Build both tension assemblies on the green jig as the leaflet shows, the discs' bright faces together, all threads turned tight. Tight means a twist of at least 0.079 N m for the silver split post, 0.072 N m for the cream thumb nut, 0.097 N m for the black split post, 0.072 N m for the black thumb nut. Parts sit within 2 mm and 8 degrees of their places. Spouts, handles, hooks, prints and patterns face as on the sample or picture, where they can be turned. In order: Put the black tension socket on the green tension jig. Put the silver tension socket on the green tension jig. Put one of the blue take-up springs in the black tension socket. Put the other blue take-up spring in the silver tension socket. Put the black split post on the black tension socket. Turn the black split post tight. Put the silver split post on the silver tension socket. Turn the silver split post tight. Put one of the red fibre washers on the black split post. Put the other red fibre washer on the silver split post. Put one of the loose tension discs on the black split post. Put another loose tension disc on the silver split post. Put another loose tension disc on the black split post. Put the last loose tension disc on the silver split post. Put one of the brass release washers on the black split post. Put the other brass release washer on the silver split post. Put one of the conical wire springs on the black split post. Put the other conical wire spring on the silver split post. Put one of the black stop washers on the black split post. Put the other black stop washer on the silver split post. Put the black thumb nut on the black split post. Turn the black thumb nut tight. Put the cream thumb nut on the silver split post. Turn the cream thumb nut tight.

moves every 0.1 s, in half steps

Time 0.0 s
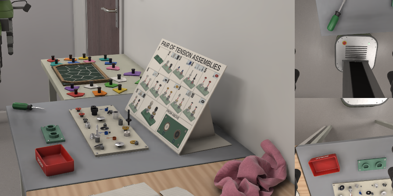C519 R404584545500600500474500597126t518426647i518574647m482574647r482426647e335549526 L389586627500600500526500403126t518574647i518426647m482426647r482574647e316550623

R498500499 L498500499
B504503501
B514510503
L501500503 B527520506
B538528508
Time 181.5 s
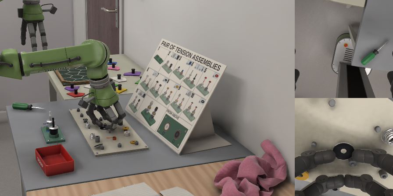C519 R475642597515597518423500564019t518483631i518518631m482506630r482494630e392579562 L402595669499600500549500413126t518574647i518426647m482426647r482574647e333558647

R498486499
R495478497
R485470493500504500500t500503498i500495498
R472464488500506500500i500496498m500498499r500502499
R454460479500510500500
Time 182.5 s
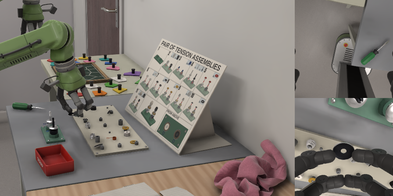C519 R451627585519597516436500577019t518483631i518518631m482506630r482494630e369582555 L402595668499600500549500413126t518574647i518426647m482426647r482574647e333558647

R429490466499516502500t500504498i500494498
R444496473499512502500
R462500481499508502500m500497498r500503498
R476502490t500503498i500495497
R487502494500502500500i500496498m500498499r500502499
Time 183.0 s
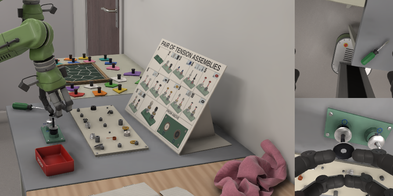C519 R440626580520597514442500582019t518483631i518518631m482506630r482494630e356582551 L402595669500600500549500413126t518574647i518426647m482426647r482574647e333558647

hold
Ri500495498
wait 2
R500500500
R501502498
R499504497
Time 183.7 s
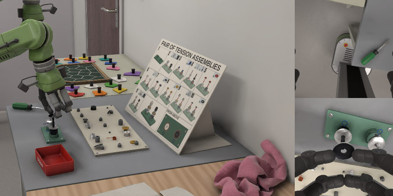C519 R440626580520597514442500582019t518483631i518518631m482506630r482494630e355582551 L402595669500600500549500413126t518574647i518426647m482426647r482574647e333558647

hold
R498502499
R500504500
R500506500
R498504499
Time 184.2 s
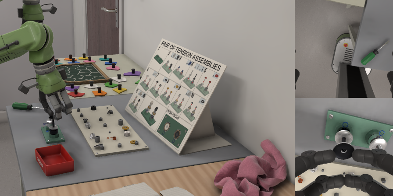C519 R440628580520597514442500582019t518483631i518518631m482506630r482494630e355582551 L402595669500600500549500413126t518574647i518426647m482426647r482574647e333558647

R497504501
R497506501
R498508499
R498512499
R498516499
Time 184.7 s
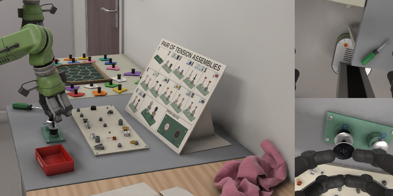C519 R440630580520597514442500582019t518483631i518518631m482506630r482494630e354583550 L402595669500600500549500413126t518574647i518426647m482426647r482574647e333558647

R498520499
R500518500
R497514501
R498510499
R498506499
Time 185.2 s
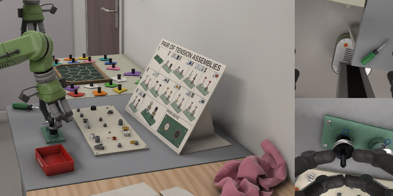C519 R440634580520597514442500582019t518483631i518518631m482506630r482494630e354583550 L402595669500600500549500413126t518574647i518426647m482426647r482574647e333558647

hold
hold
hold
hold
Rt500502499i500496498
Rt500501500i500499500m500499500r500501500
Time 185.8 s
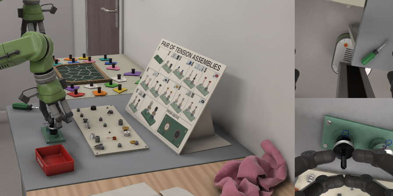C519 R440634580520597514442500582019t518483631i518518631m482506630r482494630e354583550 L402595669500600500549500413126t518574647i518426647m482426647r482574647e333558647

Rt500499500i500501500m500501500r500499500
Rt500498500i500502500
Rt500497500i500503500m500502500r500498500
Rt500496500i500504500m500506500r500494500
Rt500494500i500507499m500514500r500486500
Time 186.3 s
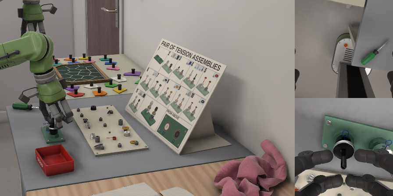C519 R440634580520597514442500582025t518480631i518521631m482509630r482491630e354583550 L402595669500600500549500413126t518574647i518426647m482426647r482574647e333558647

Rt500497499i500505499
Rt500500499i500501499
Ri500498500
Rt500501500
R498494499i500498500
